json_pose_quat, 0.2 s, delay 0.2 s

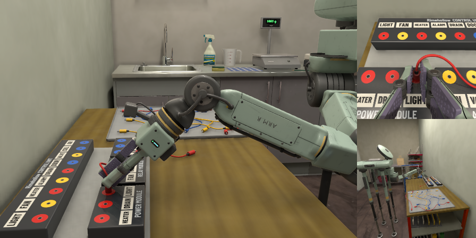R 847 307 77, 73 0 -68, 0 -100 0, 12. Base. Camera 768 894 357, -9 -96 -27, -100 9 0
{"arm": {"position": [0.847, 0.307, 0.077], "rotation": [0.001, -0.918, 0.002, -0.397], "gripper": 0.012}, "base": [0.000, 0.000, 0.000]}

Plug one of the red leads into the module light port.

{"arm": {"position": [0.848, 0.307, 0.077], "rotation": [-0.001, -0.926, 0.001, -0.377], "gripper": 0.022}}
